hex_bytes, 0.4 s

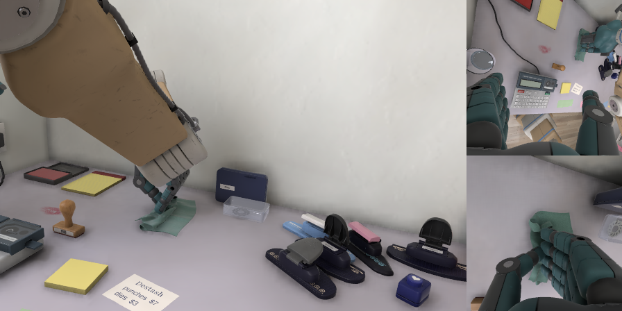R -145 386 884, 14 99 1, 98 -13 -15, 0, tips 0 -10 180, 43 3 184, 14 3 184, -14 3 184, -43 3 183. L -528 156 735, 42 90 4, 91 -42 -2, 156, tips 0 97 180, 43 -93 183, 14 -93 183, -14 -93 183, -43 -93 183. Camera 426, 2 29 96, 100 -7 0

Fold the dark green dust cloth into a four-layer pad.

7FF7F386E80080280DFFF8008008008008008008008008008008008008008008008037FA801800800800000800800800800800800800800800800800800800800800
